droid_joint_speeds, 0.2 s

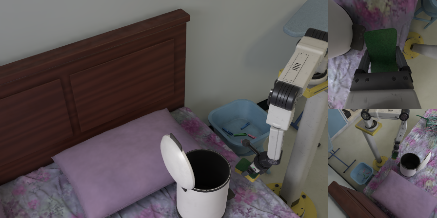R joints -26 88 107 79 -30 23, 358 18 639, 9 -50 -86, -95 -29 7, 56. Camera 1216 768 1961, -38 -64 -67, -85 53 -2

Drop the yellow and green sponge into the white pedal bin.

[0.09, -0.70, 0.73, -0.53, -0.15, -0.08, 0.20]
